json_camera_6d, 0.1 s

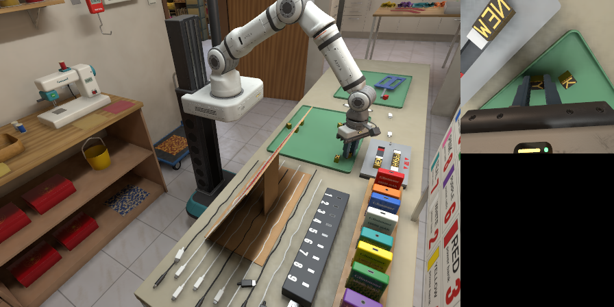R 450 -1 973, 9 80 59, -93 28 -24, 21. Base. Camera 642, -9 -80 -59
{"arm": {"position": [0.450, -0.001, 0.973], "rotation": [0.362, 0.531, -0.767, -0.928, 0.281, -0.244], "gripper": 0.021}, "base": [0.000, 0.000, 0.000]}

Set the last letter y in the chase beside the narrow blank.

{"arm": {"position": [0.451, -0.015, 0.962], "rotation": [0.398, 0.519, -0.756, -0.913, 0.301, -0.274], "gripper": 0.015}, "base": [0.000, 0.000, 0.000]}
